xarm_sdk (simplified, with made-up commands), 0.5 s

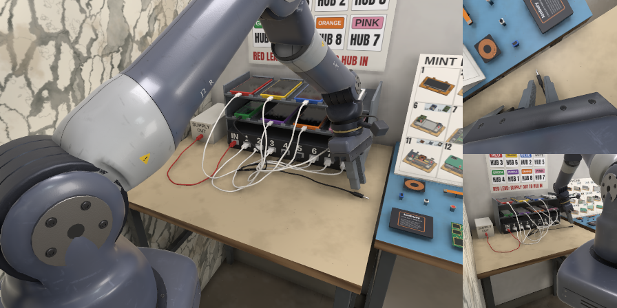R 455 -428 43, -21 -23 -95, -77 64 1, 20. Base. Camera -161 -204 471, 87 10 -49, 7 -100 -7
arm.set_servo_cartesian([454.8, -427.8, 42.7, 179.4, -18.1, -129.9])
arm.set_gripper_position(151)
base.move(0.0, 0.0, 0.0)

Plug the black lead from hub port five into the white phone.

arm.set_servo_cartesian([455.9, -427.2, 22.4, 179.3, -18.1, -127.2])
arm.set_gripper_position(115)
